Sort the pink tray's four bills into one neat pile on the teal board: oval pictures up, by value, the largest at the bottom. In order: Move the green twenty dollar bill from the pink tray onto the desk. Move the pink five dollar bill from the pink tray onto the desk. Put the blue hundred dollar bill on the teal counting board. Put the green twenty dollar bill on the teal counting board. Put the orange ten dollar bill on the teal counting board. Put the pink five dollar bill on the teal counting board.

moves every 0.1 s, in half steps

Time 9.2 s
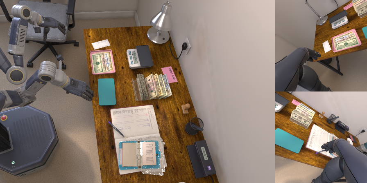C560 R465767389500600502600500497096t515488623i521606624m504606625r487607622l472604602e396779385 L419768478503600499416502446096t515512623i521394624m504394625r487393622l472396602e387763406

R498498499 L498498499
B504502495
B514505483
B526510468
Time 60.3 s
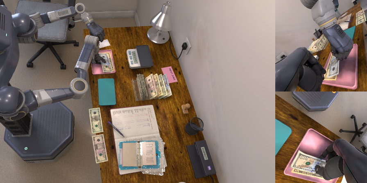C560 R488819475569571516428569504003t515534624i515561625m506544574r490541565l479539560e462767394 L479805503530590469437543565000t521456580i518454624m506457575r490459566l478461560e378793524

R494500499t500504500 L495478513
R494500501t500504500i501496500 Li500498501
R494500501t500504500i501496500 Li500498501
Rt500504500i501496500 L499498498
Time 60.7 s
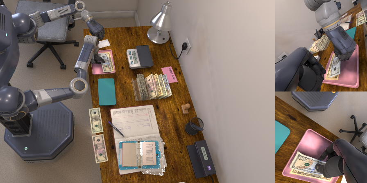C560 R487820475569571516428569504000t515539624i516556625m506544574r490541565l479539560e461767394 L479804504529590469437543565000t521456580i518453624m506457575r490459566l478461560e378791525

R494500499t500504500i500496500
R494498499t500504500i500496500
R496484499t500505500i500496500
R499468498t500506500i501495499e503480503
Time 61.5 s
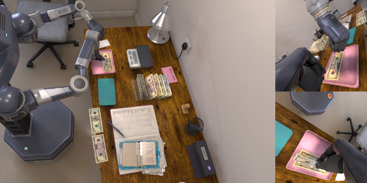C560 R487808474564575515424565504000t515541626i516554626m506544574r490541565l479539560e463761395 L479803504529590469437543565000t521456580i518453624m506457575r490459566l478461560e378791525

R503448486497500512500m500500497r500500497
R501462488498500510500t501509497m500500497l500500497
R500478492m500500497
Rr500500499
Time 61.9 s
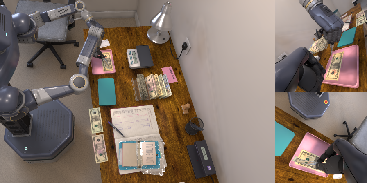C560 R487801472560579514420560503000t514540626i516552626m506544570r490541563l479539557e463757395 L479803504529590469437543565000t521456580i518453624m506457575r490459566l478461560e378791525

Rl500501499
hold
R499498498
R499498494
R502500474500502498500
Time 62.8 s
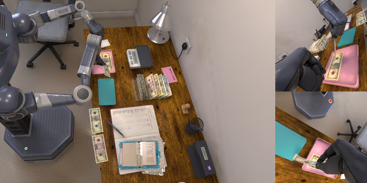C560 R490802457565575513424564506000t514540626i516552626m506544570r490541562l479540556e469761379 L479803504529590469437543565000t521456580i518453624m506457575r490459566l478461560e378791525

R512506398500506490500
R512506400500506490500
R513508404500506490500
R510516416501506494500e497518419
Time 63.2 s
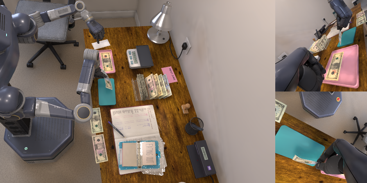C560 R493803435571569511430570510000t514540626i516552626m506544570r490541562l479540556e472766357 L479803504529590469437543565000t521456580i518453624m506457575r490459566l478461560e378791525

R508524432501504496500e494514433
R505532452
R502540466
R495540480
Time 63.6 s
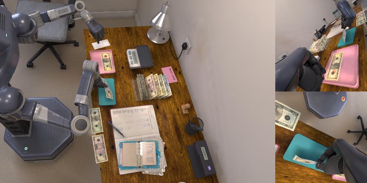C560 R494810424573568510431572512000t514540626i516552626m506544570r490541562l479540556e470770345 L479803504529590469437543565000t521456580i518453624m506457575r490459566l478461560e378791525

R488536491
R483528496
R481522495
R486512497
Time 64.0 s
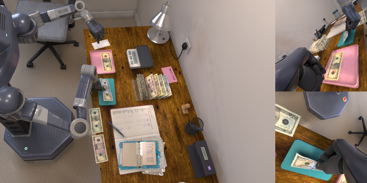C560 R491817422573568510431572512000t514540626i516552626m506544570r490541562l479540556e468774344 L479803504529590469437543565000t521456580i518453624m506457575r490459566l478461560e378791525

hold
hold
R506488499
R514476503
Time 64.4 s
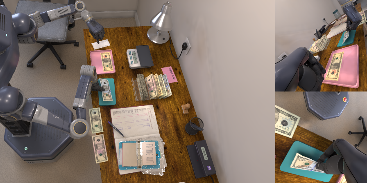C560 R492817422573568510431572512000t514540626i516552626m506544570r490541562l479540556e468774344 L479803504529590469437543565000t521456580i518453624m506457575r490459566l478461560e378791525

R514472503
R508476502500502500500
R500484500500510500500
R494494499500516500500
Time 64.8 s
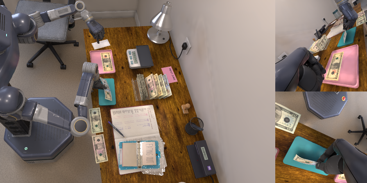C560 R494812423573568507431571514000t514540626i516552626m506544570r490541562l479540556e469772346 L479803504529590469437543565000t521456580i518453624m506457575r490459566l478461560e378791525

R491498496500520500500
R491502496500520500500
R486512497
R483522496
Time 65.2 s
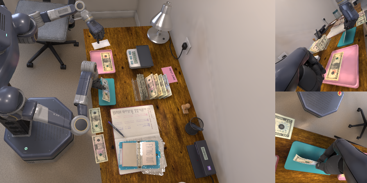C560 R492813423573569498433571522000t514540626i516552626m506544570r490541562l479540556e469773347 L479803504529590469437543565000t521456580i518453624m506457575r490459566l478461560e378791525

R484518496
R493508496
R501498496t501506499i501497499m500500501l500499501
R505492497t501502499i500499500m500500503r500500502l500499502
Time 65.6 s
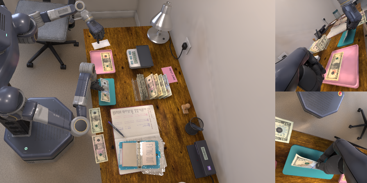C560 R490815422573568499433571522000t514540626i516552626m506544570r490541562l479540556e469774346 L479803504529590469437543565000t521456580i518453624m506457575r490459566l478461560e378791525

R505490495t501492499i499510500m500500504l500499503
R505492495t500499498i499502499m500500504
R505494497t501491498i499511498r500500502
R503494497t500492499i499509499
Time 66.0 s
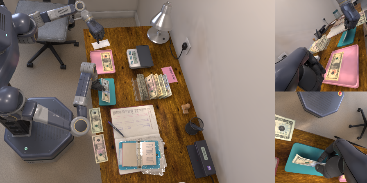C560 R492814422573569499433571522000t515536624i516557625m506544574r490541564l478539559e469773346 L479803504529590469437543565000t521456580i518453624m506457575r490459566l478461560e378791525

Ri499508500
Rr500500501
hold
hold
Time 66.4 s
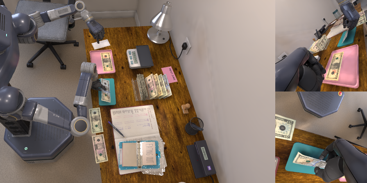C560 R492813421573568499433571522010t515529624i515565625m507544575r491540566l478539559e469773346 L479803504529590469437543565000t521456580i518453624m506457575r490459566l478461560e378791525

R492486498e504488501
R484474496
R479470495
R476470496
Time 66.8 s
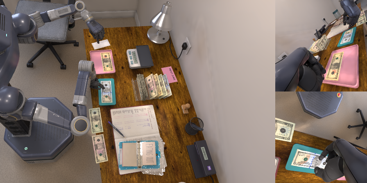C560 R489808421573568499433571522010t515529624i515565625m507544575r491540566l478539559e470771346 L479803504529590469437543565000t521456580i518453624m506457575r490459566l478461560e378791525

R474472496
R474474496
R483484496
R493494496
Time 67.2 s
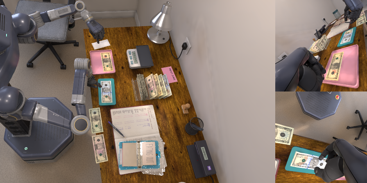C560 R484804421573568499433571522010t515529624i515565625m507544575r491540566l478539559e470769346 L479803504529590469437543565000t521456580i518453624m506457575r490459566l478461560e378791525

hold
hold
R492504473
R487508445
R482512420
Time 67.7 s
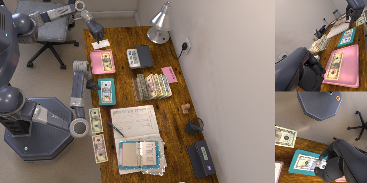C560 R483805415573568499433571522010t515529624i515565625m507544575r491540566l478539559e469771341 L479804504529590469437543565000t521456580i518453624m506457575r490459566l478461560e378791525

R478514406e466518410
R475516399e455516405
R477518400
R478522404500494498500
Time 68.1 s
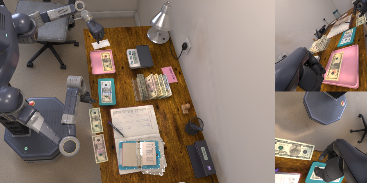C560 R478809394573568499434572522010t515529624i515565625m507544575r491540566l478539559e458775320 L479803504529590469437543565000t521456580i518453624m506457575r490459566l478461560e378791525

R479526408500486498500
R482528420499478496500
R485528433499474494500
R488522450501476496500
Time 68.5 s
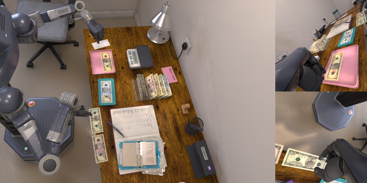C560 R475815377575565511434574512010t515529624i515565625m507544575r491540566l478539559e439780301 L479803504529590469437543565000t521456580i518453624m506457575r490459566l478461560e378791525

R490516467500482498500
R496508483499490498500
hold
R500500500500500500500
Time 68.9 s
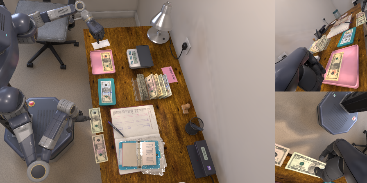C560 R473817373575564517434575506010t515529624i515565625m507544575r491540566l478539559e431781297 L479803504529590469437543565000t521456580i518453624m506457575r490459566l478461560e378791525

R498500500
hold
hold
hold
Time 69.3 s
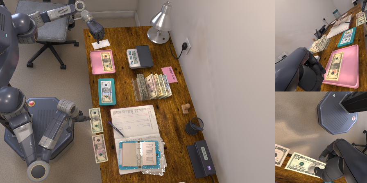C560 R473817373575564517434575506010t515529624i515565625m507544575r491540566l478539559e430781297 L479803504529590469437543565000t521456580i518453624m506457575r490459566l478461560e378791525

R501520496502500492500
R501540496504500484500
R501542496504500483500
R504534499504500483500
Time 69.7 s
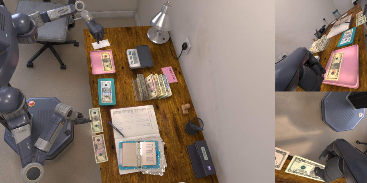C560 R475824372581556518442581508010t515529624i515564625m507544575r491540566l478539559e423785295 L479803504529590469437543565000t521456580i518453624m506457575r490459566l478461560e378791525

R514522503
R521512505
R526504504
R523500506t500503500i500498500
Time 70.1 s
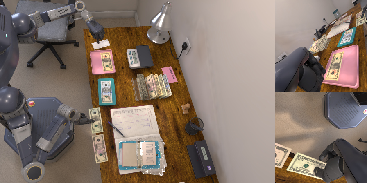C560 R480827373582553519445583508010t515529624i515564625m507544575r491540566l478539559e423786296 L479803504529590469437543565000t521456580i518453624m506457575r490459566l478461560e378791525

R512496503t500504500i500497500
R500494500i500497500
R496494499t500503500i500496500
R496494499t500503500
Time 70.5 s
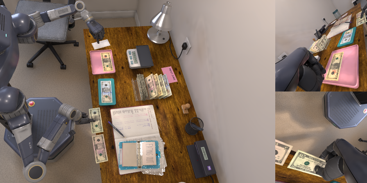C560 R480826374582553519445583508004t515533624i516561625m507544575r491540566l478539559e425786297 L479803504529590469437543565000t521456580i518453624m506457575r490459566l478461560e378791525

R496494499i501496500
R496494499t500503500i501496500
R496494499t500503500
R496494499i500496500
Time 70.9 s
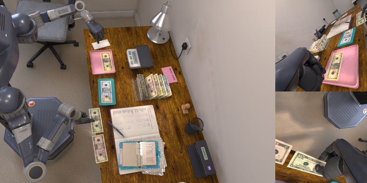C560 R480824374582553519445583508000t515536624i516556625m506544575r491540566l478539559e425786296 L479803504529590469437543565000t521456580i518453624m506457575r490459566l478461560e378791525

R496494501t500503500i500496500
R496494501t500503500i500496500
R498494500t499503500i500496500
R498494500t500503501i501496500
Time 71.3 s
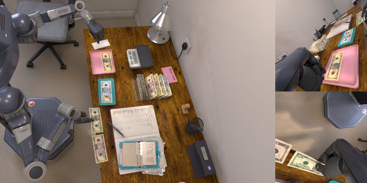C560 R479823374582553519444583508000t515539624i516553626m506544575r491540566l478539559e425785296 L479803504529590469437543565000t521456580i518453624m506457575r490459566l478461560e378791525

R498482500t500504500i501495499
R500470498t500505500i501494498
R502462499499500506500t500508499
R504456501497500512500t500505499i500497499
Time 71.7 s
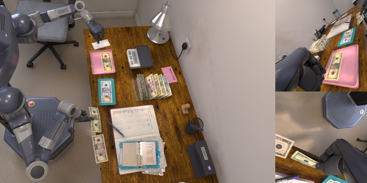C560 R480817374581556518442581508000t515540626i517552626m506544575r490540566l478539559e428783297 L479803504529590469437543565000t521456580i518453624m506457575r490459566l478461560e378791525

R510446502496502516500t501506498i501495499m500500498r500500498l501500499
R512442503495502519500i501494498m500500497r500500497l501500498
R510450502496500517500m500500497
R506462501497500514500m500500497r499500498l500501498
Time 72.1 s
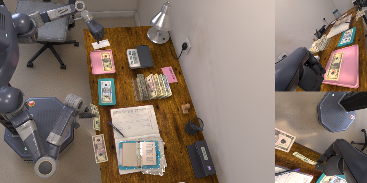C560 R482806375573567516432573506000t515539625i517550625m506544572r491540563l479539557e440775300 L479804504529590469437543565000t521456580i518453624m506457575r490459566l478461560e378791525

R502480500t500509498i501495498
R500494498500500502500m500500498r500501499
Rr500501499l500500499
Ri501495498
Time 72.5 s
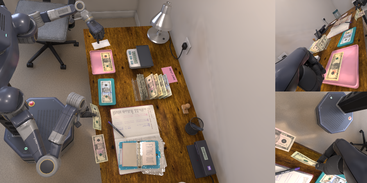C560 R482804374571569516430571505000t515539626i517550625m507544569r490541562l479540556e442773301 L479803504529590469437543565000t521456580i518453624m506457575r490459566l478461560e378791525

hold
hold
hold
hold
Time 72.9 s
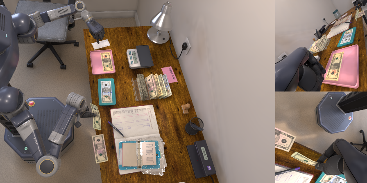C560 R482804374571568516430571505000t515539626i517550625m507544569r490541562l478540556e442773301 L479803504529590469437543565000t521456580i518453624m506457575r490459566l478461560e378791525

hold
hold
hold
hold
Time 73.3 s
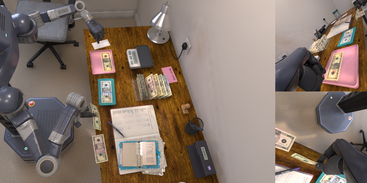C560 R482805374571568516430571505000t515539626i517549625m507544569r490541562l478540556e442773301 L479803504529590469437543565000t521456580i518453624m506457575r490459566l478461560e378791525

R498498500
hold
R504498517
R510498542500502500500
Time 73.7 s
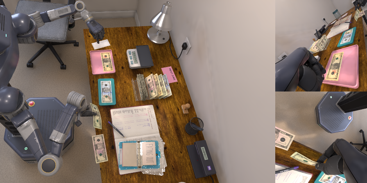C560 R483804377571568516430571505000t515539626i517549625m507544569r490541562l478540556e444773302 L479803504529590469437543565000t521456580i518453624m506457575r490459566l478461560e378791525

R519496566500506500500
R525496584500506498500
R526496595500506498500e571480587
R525494599500508500500e566478592
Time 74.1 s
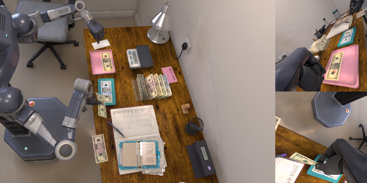C560 R489804396572569512431571509000t515539626i517549625m507544569r490541562l478540556e458770317 L479803504529591469437543565000t521456580i518453624m506457575r490459566l478461560e378791525

R527494599500508498500e555480594
R528496597502506499500e543484593
R525504584502504500500
R518514568500504500500
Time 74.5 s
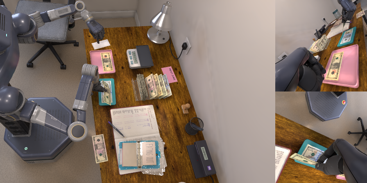C560 R495804416572569508431571512000t515539626i517549625m507544569r490541562l478540556e469766337 L479804504529590469437543565000t521456580i518453624m506457575r490459566l478461560e378791525

R514526551500502498500
R508538535
R500542518
R490538506
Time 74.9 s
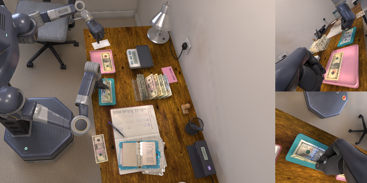C560 R496812423573568508431572512000t515539626i517549625m507544569r490541562l478540556e470769346 L479803504529590469437543565000t521456580i518453624m506457575r490459566l478461560e378791525

R482530498
R479524495
R483514494
R493506496
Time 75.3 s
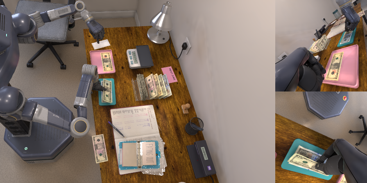C560 R493817423573568508431572512000t515539626i517549625m507544569r490541562l478540556e469772345 L479803504529590469437543565000t521456580i518453624m506457575r490459566l478461560e378791525

hold
hold
hold
hold
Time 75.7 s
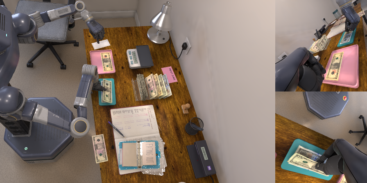C560 R493817423573568508431572512000t515539626i517549625m507544569r490541562l478540556e469773344 L479803504529590469437543565000t521456580i518453624m506457575r490459566l478461560e378791525

hold
hold
hold
hold
hold
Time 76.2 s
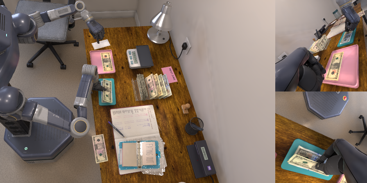C560 R493817423573568508431572512000t515539626i517549625m507544569r490541562l478540556e469773344 L479803504529590469437543565000t521456580i518453624m506457575r490459566l478461560e378791525

hold
hold
hold
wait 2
R506490499
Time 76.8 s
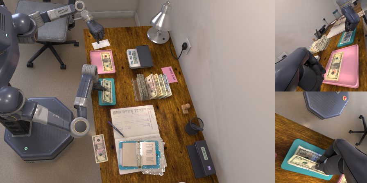C560 R493817423573568508431572512000t514539626i518549625m507544569r490541562l478540556e469773344 L479803504529590469437543565000t521456580i518453624m506457575r490459566l478461560e378791525

R513480499
R513478499
R510480500e505482503
R505486503500494500500
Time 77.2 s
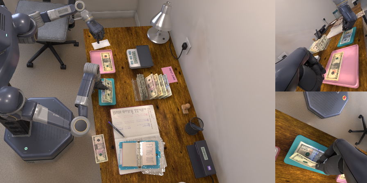C560 R496813423573568508431572512000t514539626i518549625m507544569r490541562l478540556e470770345 L479803504529590469437543565000t521456580i518453624m506457575r490459566l478461560e378791525

R499496504500490500500
R490510500
R484520496
R486516497
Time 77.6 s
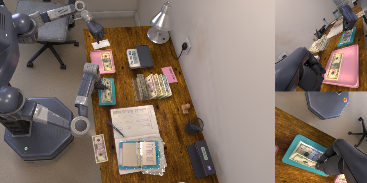C560 R494815424572568511431571509000t514539626i518549625m507544569r490541562l478540556e469770345 L479803504529590469437543565000t521456580i518453624m506457575r490459566l478461560e378791525

hold
R500498498t501506498i500499500m500500501r500500501l501500501
R505492497t501505498i499501500m500500503r500500502l500500502
R507490498t501494499i498512501m500500505
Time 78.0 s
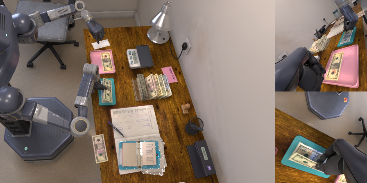C560 R494815424572568511431571509000t514539626i517550625m506544570r490541563l479540557e469771345 L479803504529590469437543565000t521456580i518453624m506457575r490459566l478461560e378791525

R507492498t501502499i499504501r500500502l500500502
R505494497t502494499i499512499r500500502
R503494497t501492499i499510499
Ri499509499r500499501l500500501
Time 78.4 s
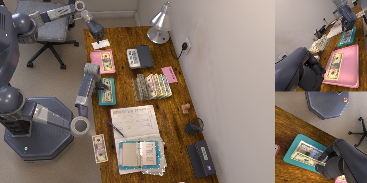C560 R496814423572568511431571509003t516534624i516560625m507544574r490541565l478540558e469770345 L479803504529590469437543565000t521456580i518453624m506457575r490459566l478461560e378791525

Rt499495500r500499501
hold
Rl501499501
R496496499
R490486498
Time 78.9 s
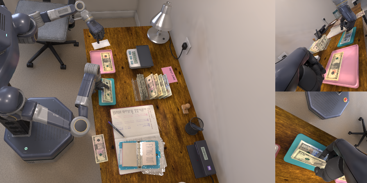C560 R496813423572568511431571509010t515529624i515565625m507544574r490540566l479539560e470770345 L479803504529590469437543565000t521456580i518453624m506457575r490459566l478461560e378791525

R484476496
R481470495
R479470495
R475472494
